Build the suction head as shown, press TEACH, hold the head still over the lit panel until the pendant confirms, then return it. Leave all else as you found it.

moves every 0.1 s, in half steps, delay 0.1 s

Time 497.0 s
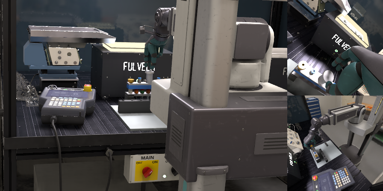C514 R510587721499600500473500596035t516525620i523577623m506573622r491531577l482532569e530537673

R502504502
R502522500i500501500
R500542500
R500554502
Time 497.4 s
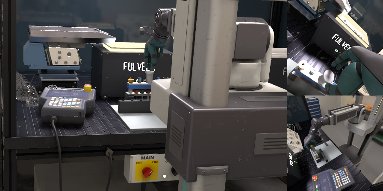C514 R510589721500600500473500596045t515518622i524578623m506578622r491531578l482532570e530539673

R500556502
R502556502
R502552500
R502540502
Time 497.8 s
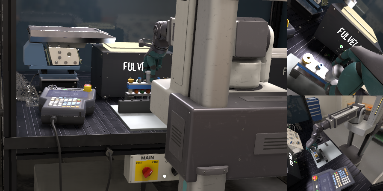C514 R510601721500600500473500596046t515517622i523578623m506578622r491531578l482532570e530548673

R500528502
R500514502
hold
hold
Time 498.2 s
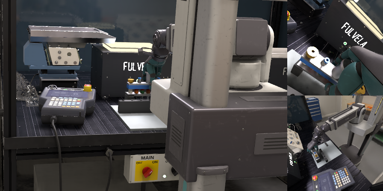C514 R510607721500600500473500596046t515517622i523578623m506578622r491531578l482532570e530553673

Rt500504500i500497500m500497500
Rt500505500i500495500m500496500
Rt500505500i500495500
Rt500504500i500495500m500496500
Rt500503500i500495500m500496500
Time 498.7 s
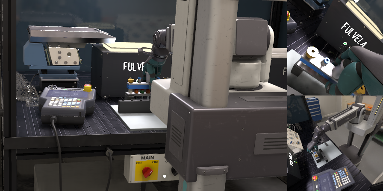C514 R510607721500600500473500596037t515522622i523573623m506575622r491531578l482532570e530553673

Rt500503500i500495500m500496500
Rt500503500i500495500m500496500
Rt500503500i500497500m500496500
Rt500504500i500500499m500496500
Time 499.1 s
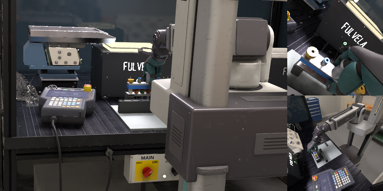C514 R510607721500600500473500596029t515525622i524569623m506570622r491531578l482532570e530553673

Rt500499500i500498499m500501500
Rt501512496i499490498m500495498r500500498l501500499
Rt502525491i498483497m500488496r500499496l501499496
Rt504534485i497479495m499482493l502499496
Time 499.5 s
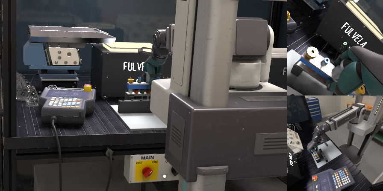C514 R510607721500600500473500596027t515526622i524568623m506569622r491531578l482532570e530553673

R502500500m499484493r500499496l502499496
Rt504533485i497478494m499483493r500499496l502500496
Rr500499496l501500496
Rr500499496l501499496
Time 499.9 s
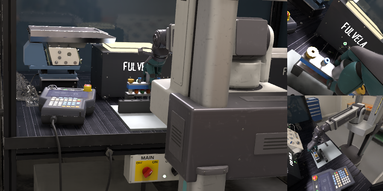C514 R510607721500600500473500596024t515528621i523567623m506567622r492530574l483531565e530553673

Rr500499496l501499496
Rr500499496l500500496
R502498500r500499496
R502490500r500499496
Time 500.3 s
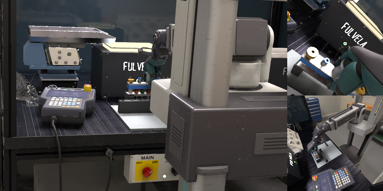C514 R510607721500600500473500596024t515528622i523567623m506567622r492529569l484530559e530553673

R502472500
R502450500m500484493r500500497l501500499
R500430500
R500410502
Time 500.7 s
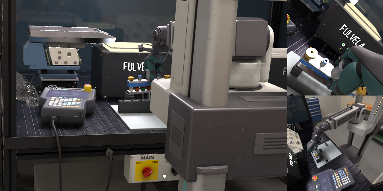C514 R510602721500600500473500596024t515527622i523566623m506566622r492528566l483531557e530549672

R500402502
R502404502
R502406502
R501406506
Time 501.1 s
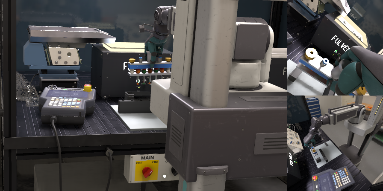C514 R510584721500600500473500596024t515527622i523566623m506566622r492528565l484531556e530534672

R497408516
R495412527
R492418541
R487428557
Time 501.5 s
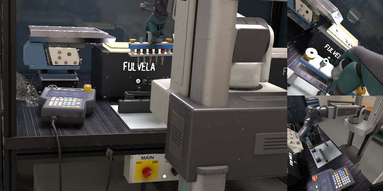C514 R509565724500600500473500596024t515527622i523566623m506566622r492528565l484531556e529519676

R484442570
R483456578
R482470584
R479478588
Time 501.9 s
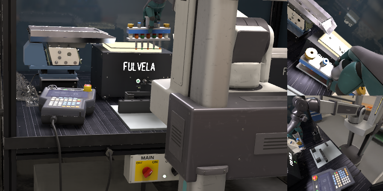C514 R506553738500600499473501596024t515527622i523566623m506566622r492528565l484531556e525508690

R479484588
R481486588502500500500
R481488588
R481488588
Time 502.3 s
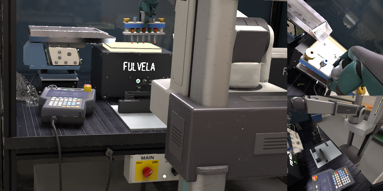C514 R501550756500600499473501596024t515527622i523566623m506566622r492528565l484531556e520505708

R481486588
R481484588
R481486586
R480486582
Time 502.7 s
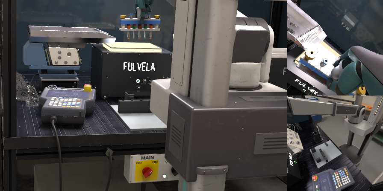C514 R497548775500600499473501596024t515527622i523566623m506566622r492528565l484531556e516502727

R484486570
R488488551
R494492529
hold
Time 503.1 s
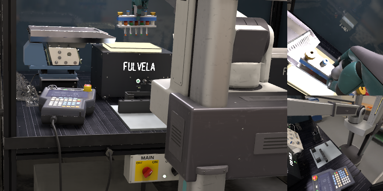C514 R493546790500600499473501596024t515527622i523566623m506566622r492528565l484531556e512500741

hold
R502494498
hold
hold
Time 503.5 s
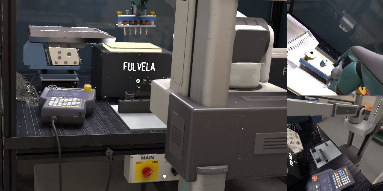C514 R493546792500600500473500596024t515527622i523566623m506566622r492528565l484531556e511501743

hold
R503494496t504534484i498480494m499485494r500501498
hold
hold
hold
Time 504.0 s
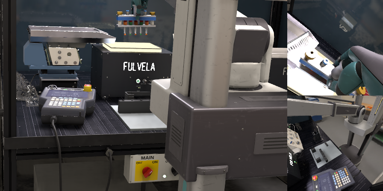C514 R493546791500600500473500596024t515527622i523566623m506567622r492528565l484531556e512501742

hold
hold
hold
hold
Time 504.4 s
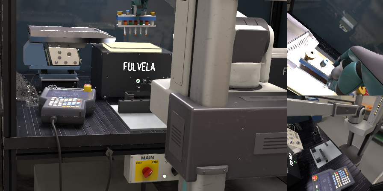C514 R493546791500600500473500596024t515527622i523566623m506567622r492529564l484531556e512501742

hold
hold
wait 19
R503494494
R509494477
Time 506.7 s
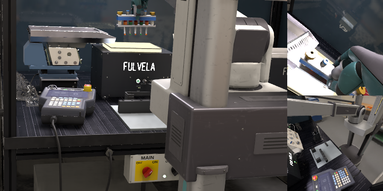C514 R493546791500600500473500596024t515527622i523566623m506567622r492529564l484531556e512501742

R515494452
R520494427
R523494411
R525496403
